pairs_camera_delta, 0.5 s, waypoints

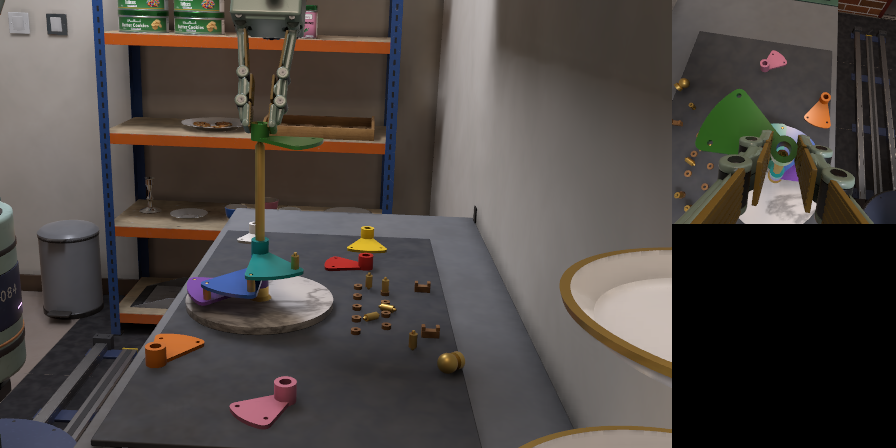R -123 -175 1215, -5 97 -24, -100 -4 3, 27. Base. Camera 1293, 3 -96 -28

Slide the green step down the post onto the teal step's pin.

position x=-3 y=+106 z=+33 rotation rx=+0.4 ry=-0.4 rz=-0.1 grip=-27 | base forward=+0 left=+0 turn_left=+0.0
